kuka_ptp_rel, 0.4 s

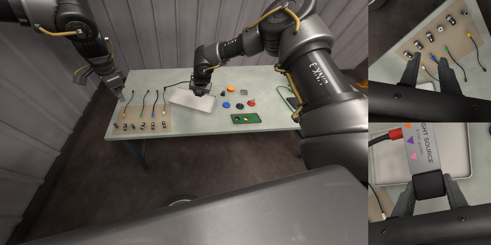R joints 110 14 -136 88 -51 -10 -168, 683 -228 169, 48 -16 -86, -46 -89 -9, 44. L joints 125 15 -122 93 -67 27 106, 570 163 303, 9 4 -100, 85 51 9, 30. Torso joints 756. Camera 124 -16 643, 60 -13 -79, -21 -98 0

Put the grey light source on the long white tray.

R: PTP_REL {A1 -8.52, A2 -3.18, A3 -1.96, A4 -19.11, A5 -2.09, A6 8.08, A7 1.56}
R: GRIP(33.8)
L: PTP_REL {A1 -0.01, A2 0.04, A3 -0.03, A4 -0.02, A5 0.01, A6 0.01, A7 -0.05}
